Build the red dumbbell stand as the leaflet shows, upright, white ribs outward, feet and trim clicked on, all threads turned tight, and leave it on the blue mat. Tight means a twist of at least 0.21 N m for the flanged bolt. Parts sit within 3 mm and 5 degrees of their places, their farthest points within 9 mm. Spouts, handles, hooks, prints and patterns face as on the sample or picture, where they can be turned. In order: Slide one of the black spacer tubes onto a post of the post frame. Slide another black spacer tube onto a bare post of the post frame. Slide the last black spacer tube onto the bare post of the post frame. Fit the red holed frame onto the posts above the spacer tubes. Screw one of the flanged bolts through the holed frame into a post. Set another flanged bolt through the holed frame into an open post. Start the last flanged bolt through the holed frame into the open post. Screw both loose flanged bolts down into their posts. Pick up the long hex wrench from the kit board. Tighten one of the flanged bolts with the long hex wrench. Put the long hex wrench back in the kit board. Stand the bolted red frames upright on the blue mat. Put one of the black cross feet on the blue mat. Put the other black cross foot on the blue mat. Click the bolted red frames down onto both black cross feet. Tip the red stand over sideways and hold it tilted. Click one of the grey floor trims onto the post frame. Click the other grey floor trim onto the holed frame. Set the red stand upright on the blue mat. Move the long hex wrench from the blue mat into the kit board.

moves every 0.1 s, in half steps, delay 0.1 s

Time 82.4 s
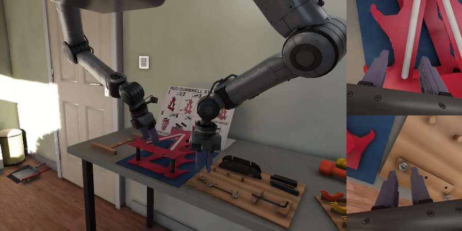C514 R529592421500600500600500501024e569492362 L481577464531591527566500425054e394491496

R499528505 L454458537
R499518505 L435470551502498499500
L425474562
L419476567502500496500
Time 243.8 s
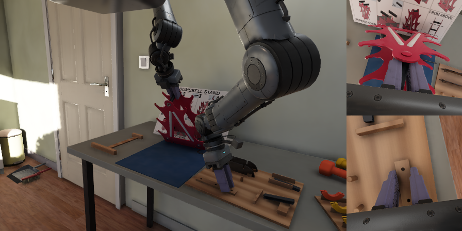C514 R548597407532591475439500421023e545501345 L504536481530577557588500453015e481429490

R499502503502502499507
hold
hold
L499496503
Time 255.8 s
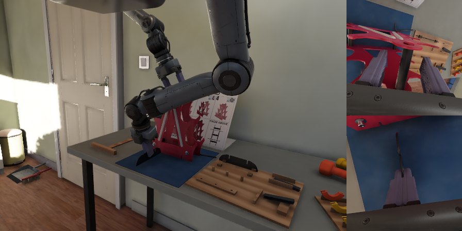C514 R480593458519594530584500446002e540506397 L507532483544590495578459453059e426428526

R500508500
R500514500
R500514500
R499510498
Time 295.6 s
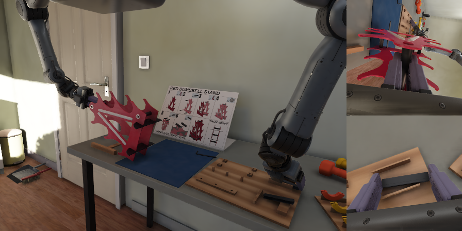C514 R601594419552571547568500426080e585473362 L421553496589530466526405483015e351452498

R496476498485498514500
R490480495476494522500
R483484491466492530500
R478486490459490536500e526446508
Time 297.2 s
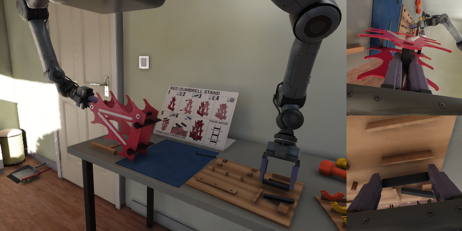C514 R588596412478592468582500443080e585472396 L421553496589530465526405483015e351452498

R502508499
hold
hold
R502500499500500500514
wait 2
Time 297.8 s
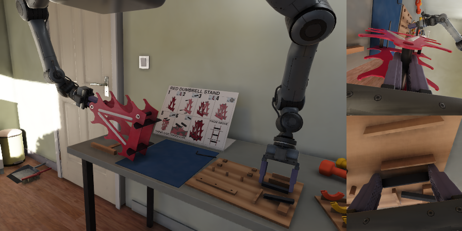C514 R588598412478592468582500443080e584472397 L421553496589530465526405483015e351452498

hold
hold
hold
hold
R502492499
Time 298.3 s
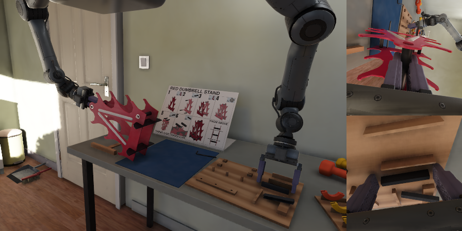C514 R588598412478592468582500443094e584472397 L421553496589530466526405483015e351452498

R502484499
R503472501
R500464500
R500466500
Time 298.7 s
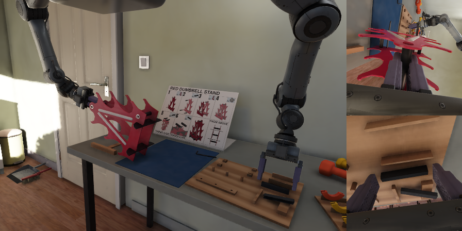C514 R588593412478592468582500443094e587468394 L421553496589530466526405483015e351452498

R500478500
R500488500
R502496499
hold
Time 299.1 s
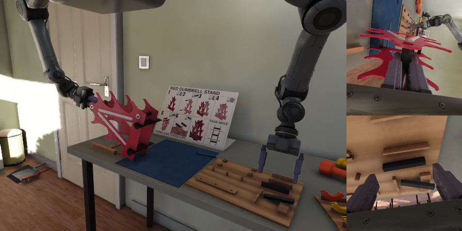C514 R588589412478592468582500443094e589466392 L421553496589530466526405483015e351452498

hold
R501500497500494500460
R501500497497486499460
R501498497495476499460
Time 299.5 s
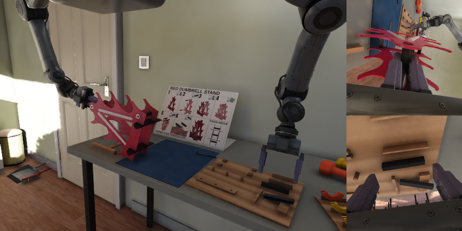C514 R588589412480592466585499448090e588466393 L421553496589530466526405483015e351452498

R502498496495464499460
R501498495493450500460e493492535
R503498493492438498460
R503498493489426497473
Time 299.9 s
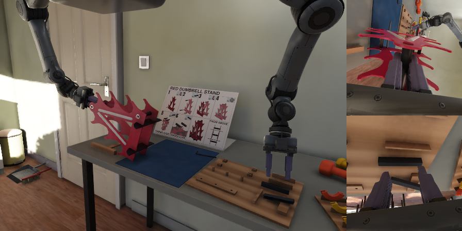C514 R588589411495590457598497482032e587465400 L421553496589530466526405483015e351452498

R503498493487420498500e486506527
R504498495487418498500
R504498495487418498500e489508513
R504498500489424497500e491510505
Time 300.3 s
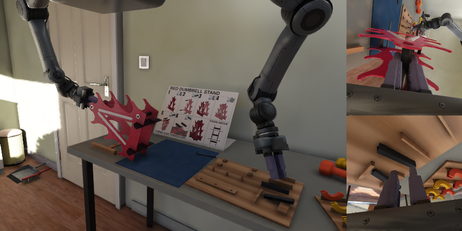C514 R589588410525586455590497543020e584466405 L421553496589530466526405483015e351452498

R503498498491432496500e495512496
R501498502492444498500e499510491
R500498500495458499500e500512484
R503500501496472498500
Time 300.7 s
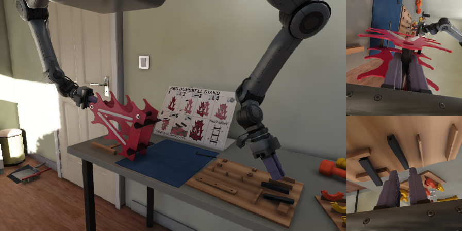C514 R589588410544583465563499578020e584468403 L421553496589530466526405483015e351452498

R502500499497484499500
R500500500498492501500
hold
R502500499
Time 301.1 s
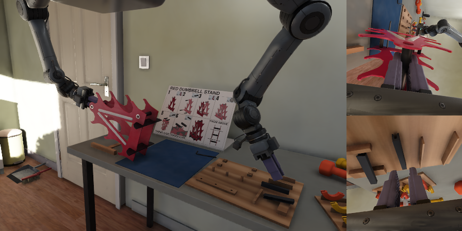C514 R589588410547582467556500583020e584468403 L421553496589530466526405483015e351452498

hold
R500502500
R500512500
R497522499
R497528499
R498530501
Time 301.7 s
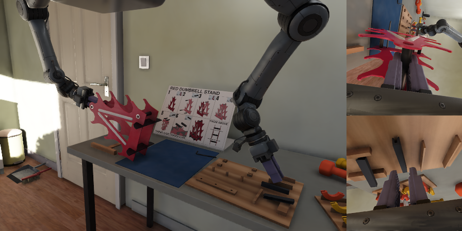C514 R588591410547582467557500582020e582471404 L421553496589530466526405483015e351452498

R500526500
R500520500
hold
R502502499
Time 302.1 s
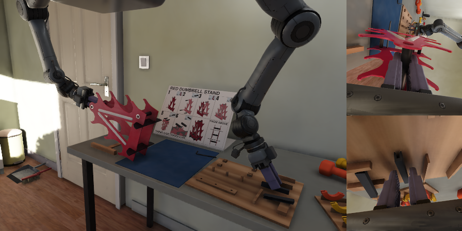C514 R588596410547582467557500582020e579474405 L421553496589530466526405483015e351452498

hold
hold
R502500499502500499480
hold
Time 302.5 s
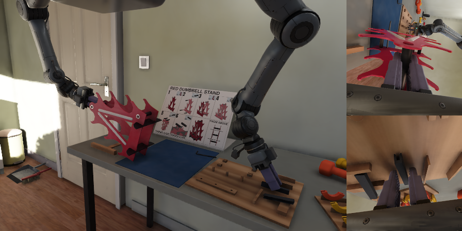C514 R588597410547582468557500582020e579474405 L421553496589530466526405483015e351452498

hold
hold
hold
hold
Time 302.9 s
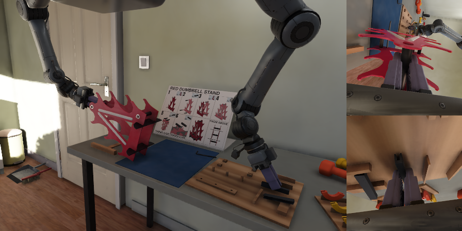C514 R588597410547582468557499582008e579474405 L421553496589530466526405483015e351452498

R500498500
R500488500
R500474500
R497458502501500502500
R490446506503500505500
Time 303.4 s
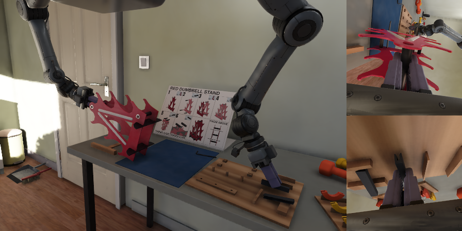C514 R588593410547582468557499582008e582470404 L421553496589530466526405483015e351452498

R472448515508500514500
R450460525514500524500
R426472535521500534500
R409480543529500544500
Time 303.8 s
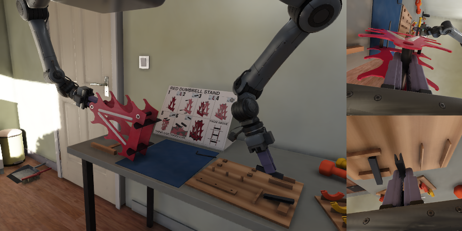C514 R579582415535590476556500583008e590461397 L421553496589530466526405483015e351452498

R397490550534500552500
R390498554537498557500
R388502558538498559500
R390500557540500558500
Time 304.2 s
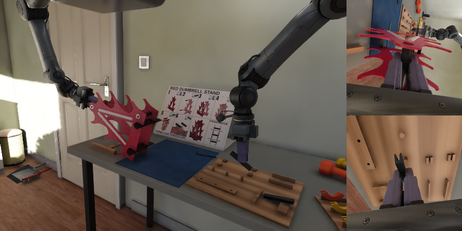C514 R556581426498600500556501583008e593458384 L421553496589530466526405483015e351452498

R390496557540500558500
R390494554540498558500
R393492555539498556500
R392490553539500556500
